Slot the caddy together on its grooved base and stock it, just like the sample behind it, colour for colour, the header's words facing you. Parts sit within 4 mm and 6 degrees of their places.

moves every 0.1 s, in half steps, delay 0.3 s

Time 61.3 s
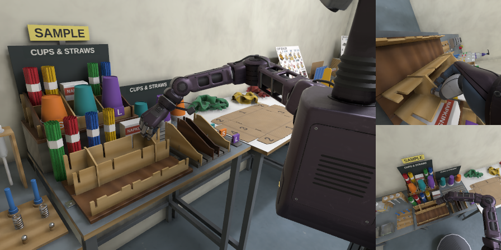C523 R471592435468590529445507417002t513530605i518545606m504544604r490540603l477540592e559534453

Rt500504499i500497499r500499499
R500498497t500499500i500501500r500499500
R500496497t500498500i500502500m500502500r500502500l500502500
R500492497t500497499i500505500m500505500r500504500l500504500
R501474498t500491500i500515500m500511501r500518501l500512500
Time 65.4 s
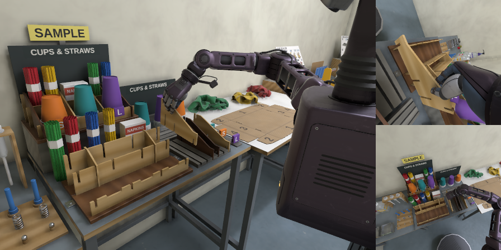C523 R486567448470590532445511417001t513531604i517546606m503543605r489539602l476540591e576527455

R419496418e413472469
R418504416500500500500
R422510418
R423510416
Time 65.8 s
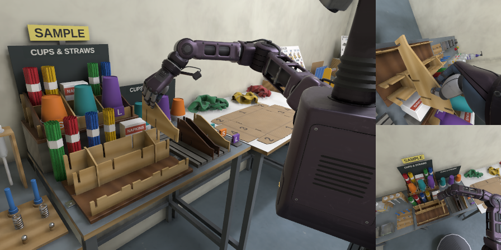C523 R467562431470590532445511417001t513531604i517546606m503543605r489539602l476540591e558520450

R422512414e417494447
R429510421e425494446
R442508434
R463504457
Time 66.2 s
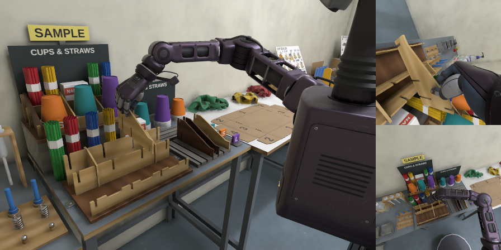C523 R453565416471590532445511417001t513531604i517546606m503543605r489539602l476540591e540519441

R483502480
hold
R501498498
hold
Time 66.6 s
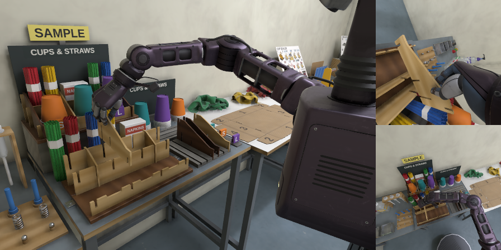C523 R444566407470590532445511417001t513531604i517546606m503543605r489539602l476540591e531519433

hold
R501504498498494496500
R503508500493490492500
R503516500i500493497r501500500
R501524498
